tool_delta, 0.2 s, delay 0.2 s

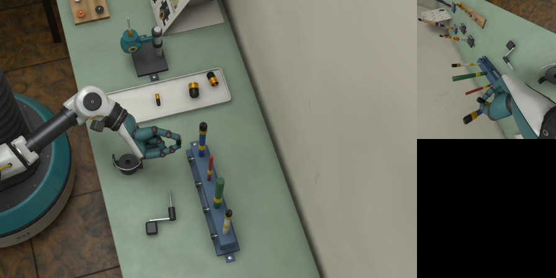R -22 1518 697, 100 -4 4, 5 76 -65, 2, tips 15 34 124, 16 56 125, 6 45 62, -11 42 56, -22 42 51. Base. Camera 1708, 3 91 42, 100 -4 0

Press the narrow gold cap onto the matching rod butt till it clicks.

R539498536524484449498t501512496i502487495m500500500r500500500l500500500 B500500500
